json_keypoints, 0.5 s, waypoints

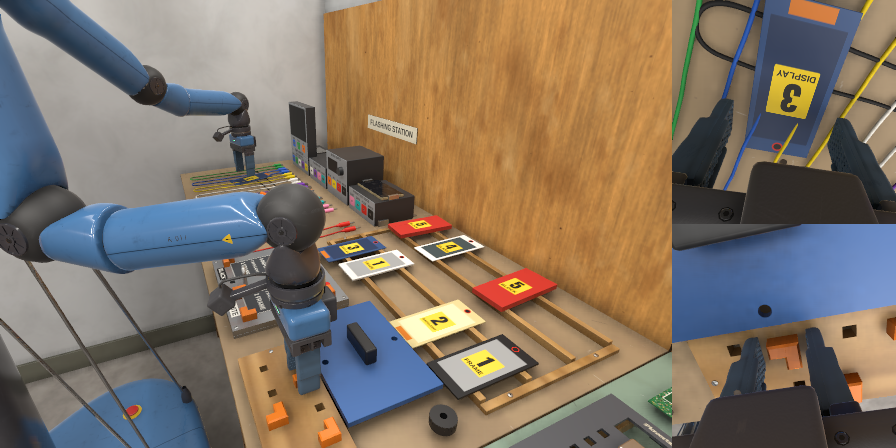R 350 -445 14, 0 0 -100, -13 -99 0, 35. L 591 479 24, 0 0 -100, 11 -99 0, 78. Base. Camera 196 -800 405, 46 78 -42, 85 -52 -2
{"right": {"points": [349.8, -445.0, 134.4, 353.3, -417.9, 14.4, 346.2, -472.5, 14.5]}, "left": {"points": [591.8, 479.9, 144.4, 596.8, 430.8, 24.6, 586.1, 528.2, 24.3]}, "base": [0.0, 0.0, 0.000]}

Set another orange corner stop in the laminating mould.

{"right": {"points": [350.0, -444.9, 134.7, 352.1, -429.3, 14.6, 348.0, -461.1, 14.7]}, "left": {"points": [591.8, 479.9, 144.3, 596.8, 430.8, 24.5, 586.1, 528.2, 24.2]}, "base": [-0.5, -0.4, 0.000]}
